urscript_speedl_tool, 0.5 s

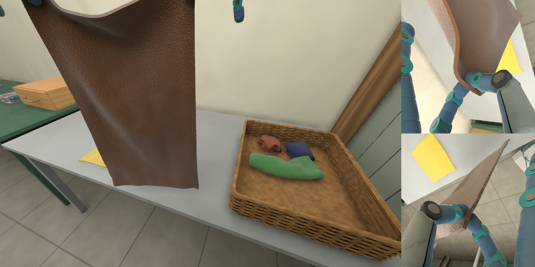R -19 -46 292, -32 93 19, -14 16 -98, 0, tips 0 -8 120, 83 0 119, 0 3 117, -75 0 122. L -267 -47 318, 24 91 34, 3 35 -94, 0, tips 0 6 120, 76 0 122, 0 -5 120, -84 0 118. Base. Head 3 35. Camera 502, 0 58 81, 100 0 0

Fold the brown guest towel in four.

speedl(in_tool([0.031, 0.013, 0.086, 0.00, 0.00, 0.00]), a=5) # right
rq_move(255) # right
set_thumb([0.000, 0.000, 0.000]) # right
set_index([0.000, 0.000, 0.000]) # right
set_middle([0.000, 0.000, 0.000]) # right
set_ring([0.000, 0.000, 0.000]) # right
speedl(in_tool([-0.021, 0.032, 0.085, 0.00, 0.00, 0.00]), a=5) # left
rq_move(255) # left
set_thumb([0.000, 0.000, 0.000]) # left
set_index([0.000, 0.000, 0.000]) # left
set_middle([0.000, 0.000, 0.000]) # left
set_ring([0.000, 0.000, 0.000]) # left
set_base([0.000, 0.000, 0.000])
set_head([0.00, 0.00])
